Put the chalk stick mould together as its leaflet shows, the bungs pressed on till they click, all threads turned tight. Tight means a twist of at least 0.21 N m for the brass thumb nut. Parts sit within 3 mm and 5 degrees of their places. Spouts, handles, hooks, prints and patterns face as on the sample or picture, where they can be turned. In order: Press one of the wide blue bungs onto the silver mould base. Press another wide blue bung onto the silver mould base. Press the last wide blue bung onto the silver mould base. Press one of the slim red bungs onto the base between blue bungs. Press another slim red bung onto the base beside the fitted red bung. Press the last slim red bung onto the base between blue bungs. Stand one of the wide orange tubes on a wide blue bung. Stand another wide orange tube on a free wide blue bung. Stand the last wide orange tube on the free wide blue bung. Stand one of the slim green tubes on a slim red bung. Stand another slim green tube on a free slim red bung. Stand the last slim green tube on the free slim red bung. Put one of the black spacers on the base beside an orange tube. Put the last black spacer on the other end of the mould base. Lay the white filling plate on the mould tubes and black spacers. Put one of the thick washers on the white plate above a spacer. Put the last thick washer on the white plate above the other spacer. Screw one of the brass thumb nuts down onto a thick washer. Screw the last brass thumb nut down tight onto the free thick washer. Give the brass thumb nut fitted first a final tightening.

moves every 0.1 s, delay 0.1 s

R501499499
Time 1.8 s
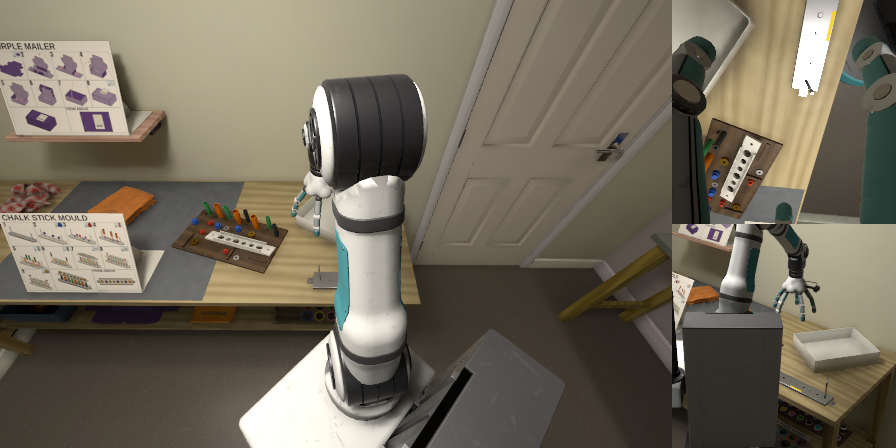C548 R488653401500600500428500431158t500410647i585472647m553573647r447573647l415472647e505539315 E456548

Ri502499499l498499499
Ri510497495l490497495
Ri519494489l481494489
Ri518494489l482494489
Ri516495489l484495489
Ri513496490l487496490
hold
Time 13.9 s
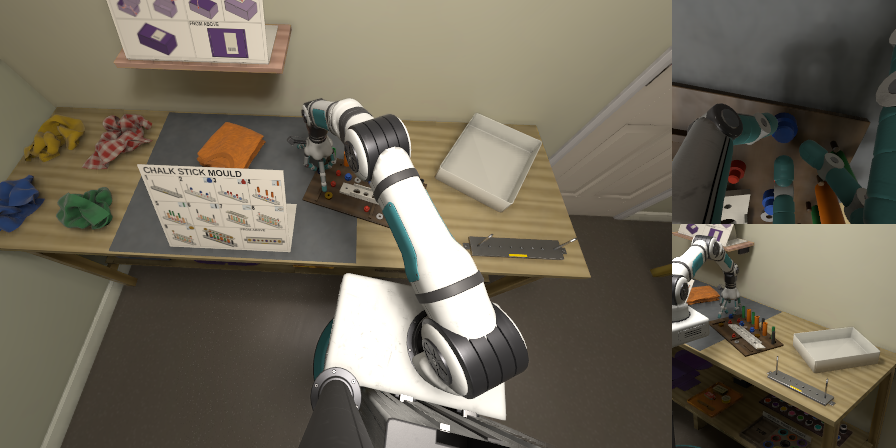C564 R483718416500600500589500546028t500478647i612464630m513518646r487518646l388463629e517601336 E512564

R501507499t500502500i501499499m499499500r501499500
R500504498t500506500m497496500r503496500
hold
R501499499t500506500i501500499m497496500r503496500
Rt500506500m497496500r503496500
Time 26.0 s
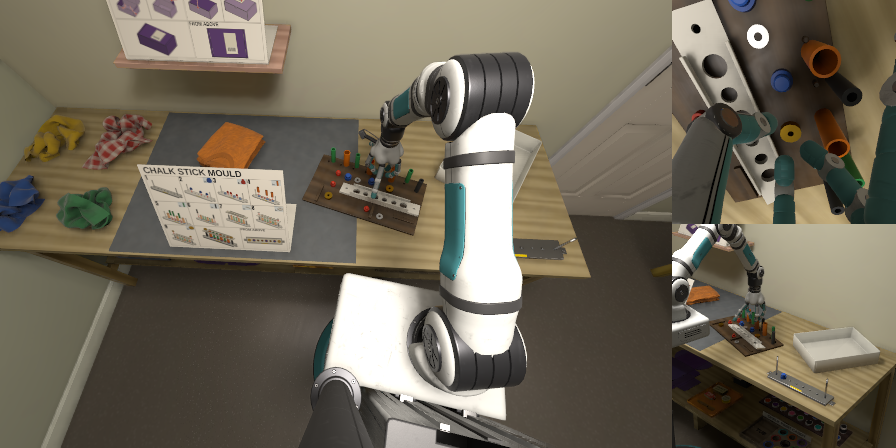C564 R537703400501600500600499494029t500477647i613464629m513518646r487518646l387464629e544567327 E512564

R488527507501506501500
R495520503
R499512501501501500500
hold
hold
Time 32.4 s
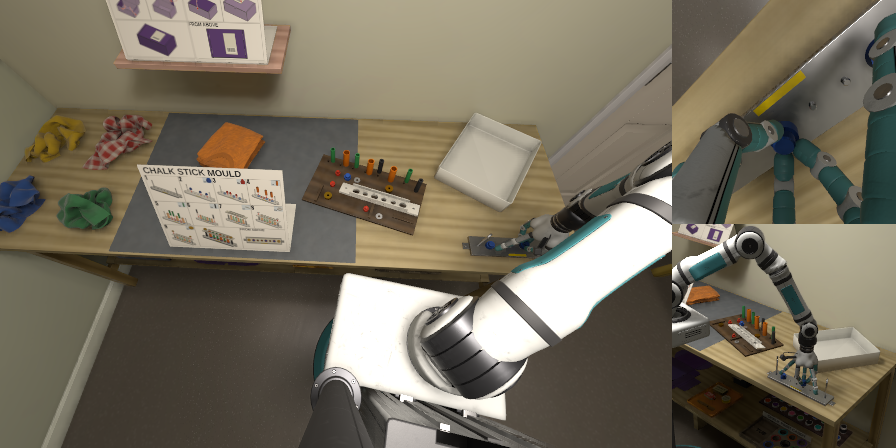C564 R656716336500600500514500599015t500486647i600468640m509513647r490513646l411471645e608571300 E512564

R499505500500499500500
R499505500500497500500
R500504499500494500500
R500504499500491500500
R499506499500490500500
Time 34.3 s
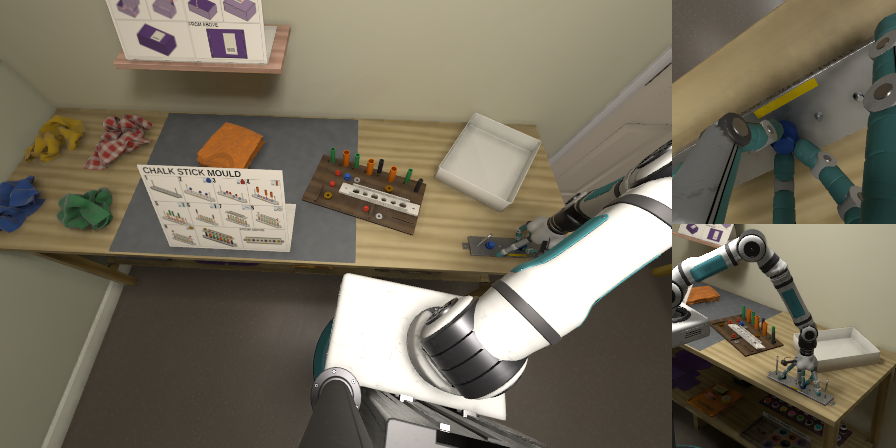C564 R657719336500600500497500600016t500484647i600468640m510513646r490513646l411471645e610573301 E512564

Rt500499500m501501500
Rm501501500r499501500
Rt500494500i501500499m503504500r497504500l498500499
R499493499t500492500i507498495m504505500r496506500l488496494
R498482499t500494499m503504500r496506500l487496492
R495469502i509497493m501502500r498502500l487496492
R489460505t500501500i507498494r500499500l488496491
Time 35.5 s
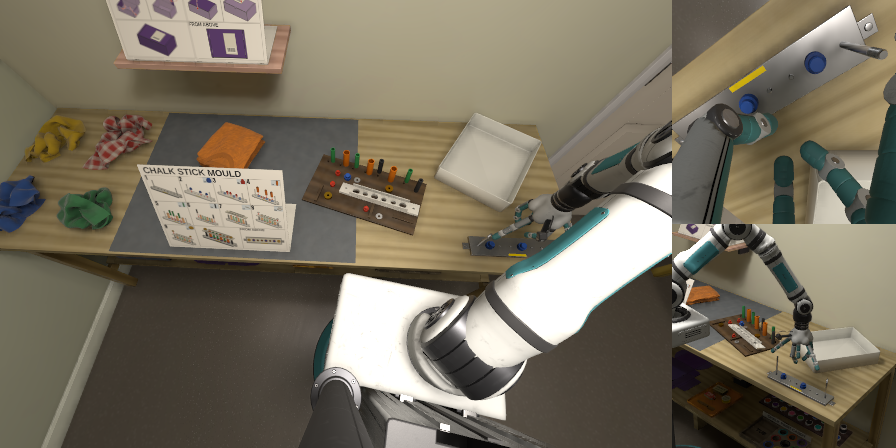C564 R640693344500600500500500600029t500478647i612464630m513519646r487518646l388464630e592554298 E512564

R454483522500502501500
R453487522500503500500
R452491522500503500500
R452493523500502501500
R452495523500502501500
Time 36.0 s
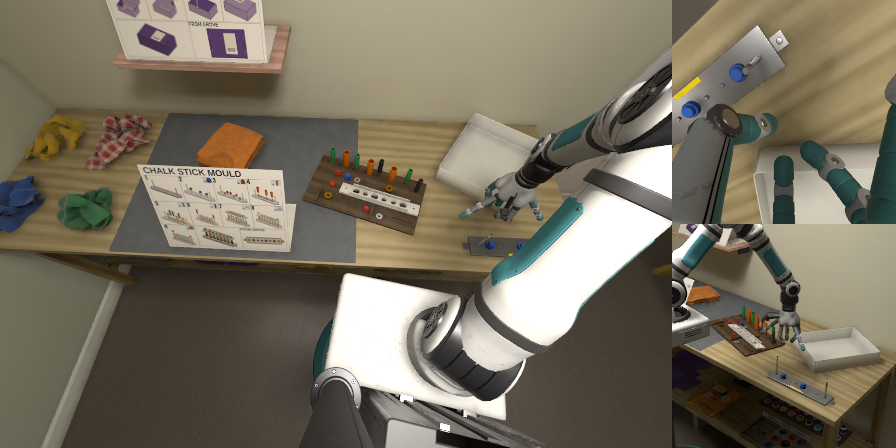C564 R615687357500600499504500600029t500478647i612464630m513519646r487518646l387464629e578548300 E512564

R452497523501503501500
R452499522501503501500
R452501522500502500500
R452502523500502500500
R452503523500503501500
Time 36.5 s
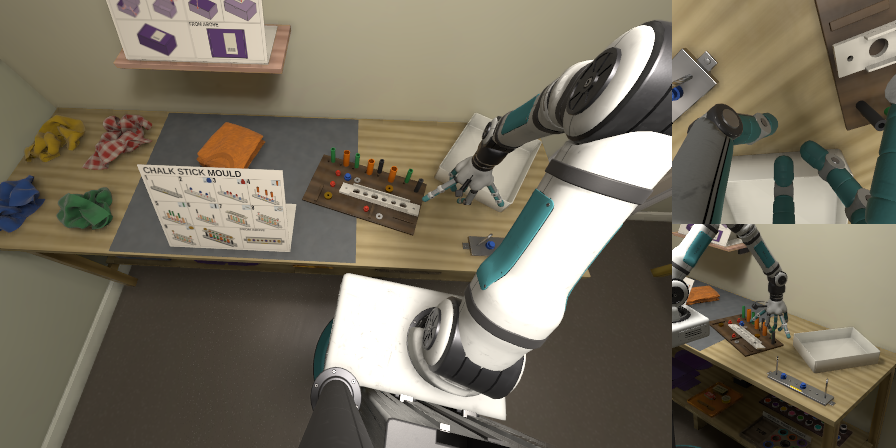C564 R592687368501600499509500600029t500478647i612464630m513519646r487518646l387464629e569547304 E512564

R452504523501503501500
R452505523501502501500
R453506522500502501500
R453507523500503501500
R453509522501503500500
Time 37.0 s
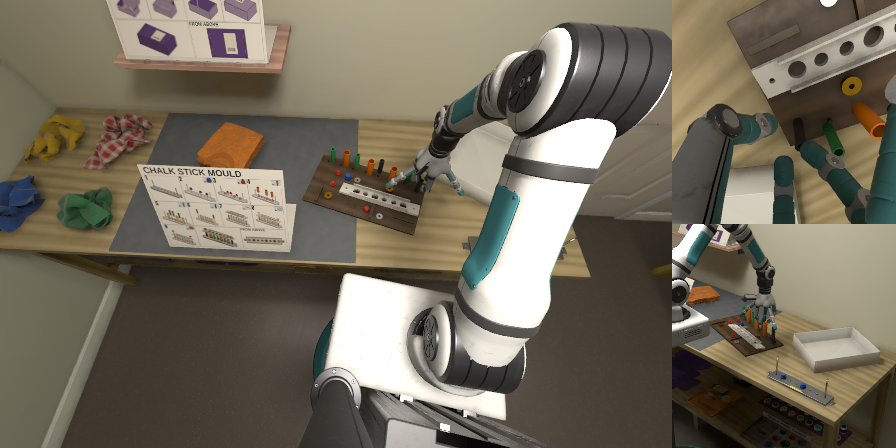C564 R564690382500600499514501599029t500478647i612464630m513519646r487518646l387464629e556552314 E512564

R453510522501502500500
R454510522501502501500
R455512522500502501500
R455513522500503501500
R454514522
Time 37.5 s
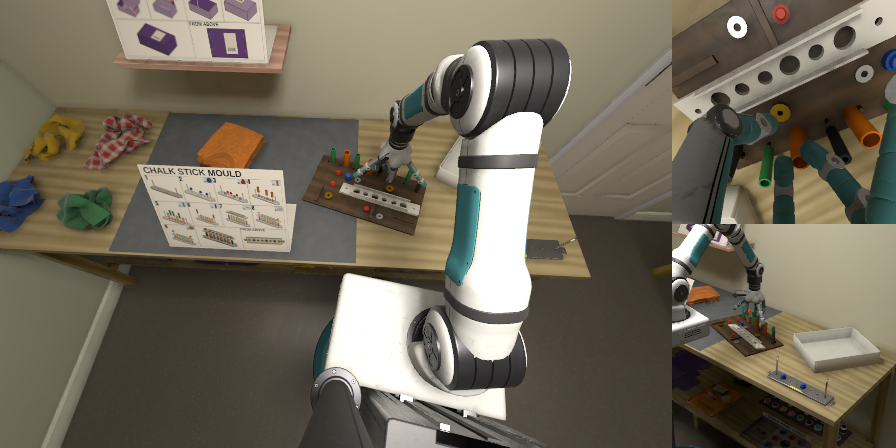C564 R541696393500600499518501598029t500478647i612464630m513519646r487518646l387464629e547559321 E512564

R455515521501502500500
R456518520501503500500
R458520520
R463521518501502501500
R470521514
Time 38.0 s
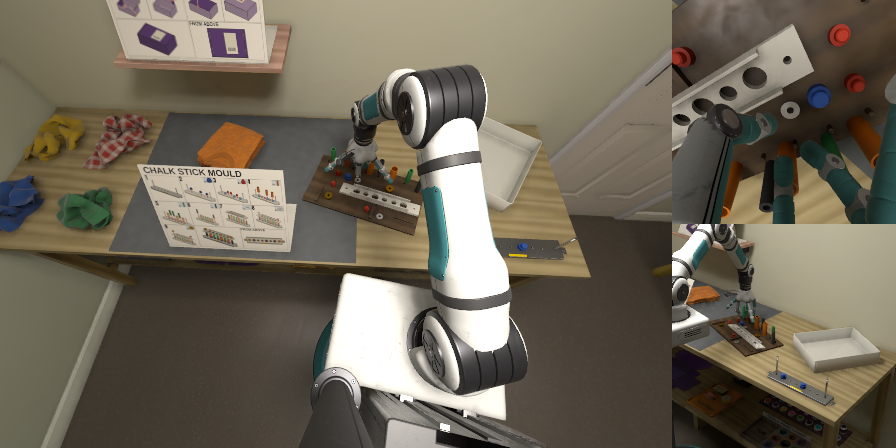C564 R516707406501600500523500597029t500478647i612464630m513519646r487518646l387464629e532577331 E512564

R480519509
R489516504500501501500
R496510501
R499504500
hold
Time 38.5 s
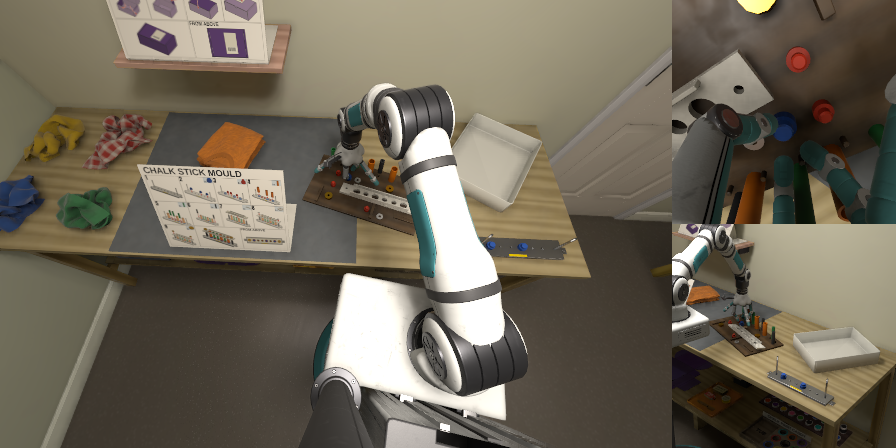C564 R509715409500600499525501597029t500478647i612464630m513519646r487518646l387464629e529585335 E512564

hold
hold
hold
R502498499
R503498498
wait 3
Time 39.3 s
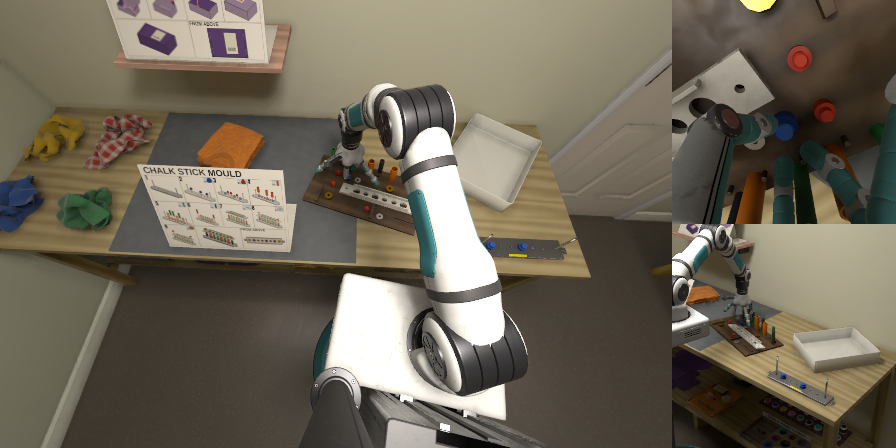C564 R510715409500600500524500597029t500478647i612464630m513519646r487518646l387464629e529584335 E512564

R501505499
R501511499
R500511499
R500507499t500502500m499499501
R501504499501500500500t500505500m498496501r503497501
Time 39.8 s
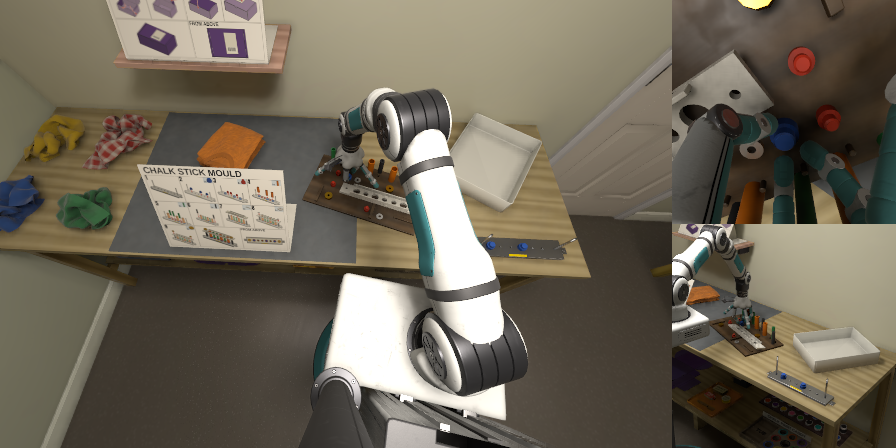C564 R510719409500600499524501597028t500478647i612464630m513518646r487518646l387464629e529588336 E512564

Rt500505500m497496500
R501500499t500505500m496495499r503496500
R500499499t500505500m496495500r504495500
Rt500502500m498497500r503495500
Rt500502499m499498499r501498499
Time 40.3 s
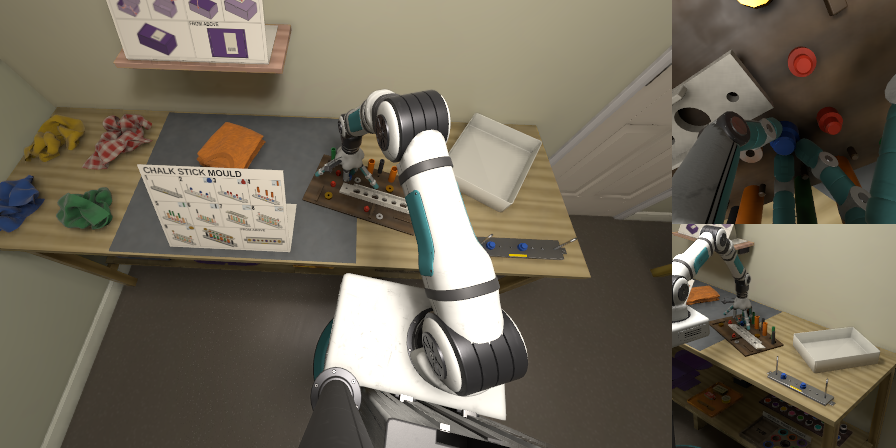C564 R510720409500600500524500597018t500484648i612464630m510514648r490514648l387464629e529588336 E512564

R501498499t500505497i499500501m498496497r503497497l501500501
R501489499t500507496i495501504m497495496r503496496l504501503
R503479498t500508496i494502505m496495497r503496497l505501505
R514471493t500508496i494502505m496495497r503495497l506502505
R528469486500499500500t500509496i494502505m496494497r504495497l506502505
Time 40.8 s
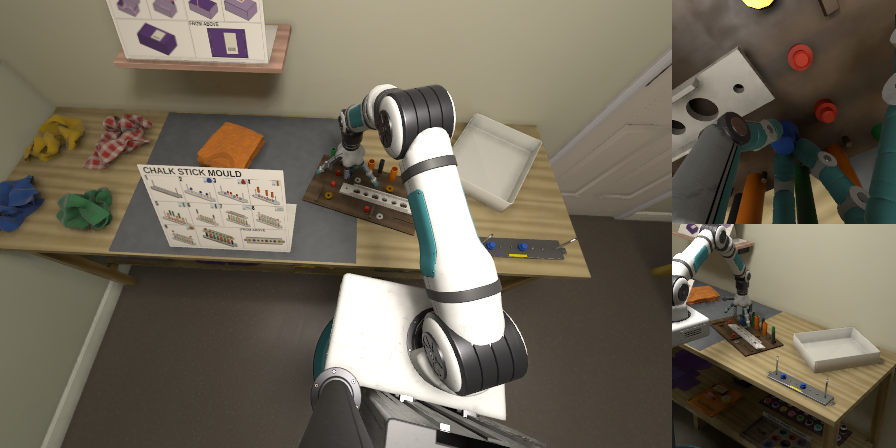C564 R512713408500600500524500597015t500485646i607465634m509513647r491513646l392465633e531581333 E512564

R539470482i494502505m496493496r504494497l506502505
R544474479i494502504l506502505
R548478478499499500500t500509495i494502504l506502504
R549481478i494502504l505502504
R549483478500499499500i493502504m495493496l503501502
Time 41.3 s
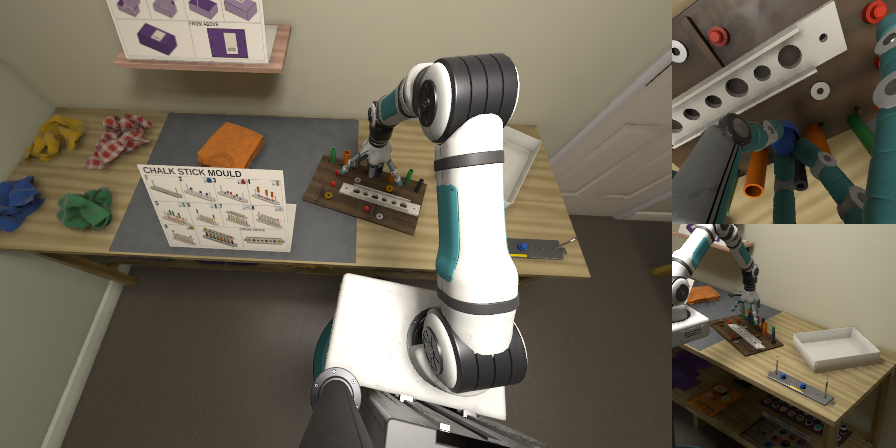C564 R532701399499600500523500597015t500485647i600468640m509513647r491513647l400467639e540567327 E512564

R549484477500499499500i493502504l504501502
R550485477r504493496l501500500
R550486477i496501502l498499499
R550487477499499500500
R550488477i497501501
